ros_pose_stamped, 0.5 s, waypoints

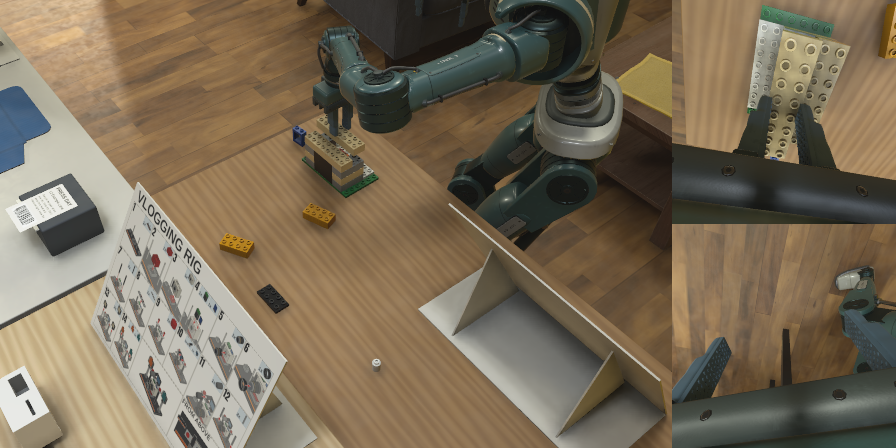R 308 -357 83, 0 -1 -100, -99 16 0, 110. L 413 204 125, 0 1 -100, 55 83 0, 25. Base. Camera 51 1377 1144, 21 -65 -73, -95 -30 0
right_pose: {position: {x: 0.3084, y: -0.3573, z: 0.0827}, orientation: {x: 0.646, y: -0.763, z: 0.002, w: 0.002}}
right_gripper: {position: 0.1100}
left_pose: {position: {x: 0.4126, y: 0.2041, z: 0.1252}, orientation: {x: -0.289, y: -0.957, z: -0.003, w: 0.001}}
left_gripper: {position: 0.0245}
base: {forward: 0.0000, left: 0.0000, turn_left: 0.000}

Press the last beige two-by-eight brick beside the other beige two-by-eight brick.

right_pose: {position: {x: 0.3083, y: -0.3573, z: 0.0825}, orientation: {x: 0.646, y: -0.763, z: 0.002, w: 0.002}}
left_pose: {position: {x: 0.4133, y: 0.2057, z: 0.1114}, orientation: {x: -0.289, y: -0.957, z: 0.000, w: 0.005}}
left_gripper: {position: 0.0146}
base: {forward: 0.0002, left: -0.0001, turn_left: 0.000}
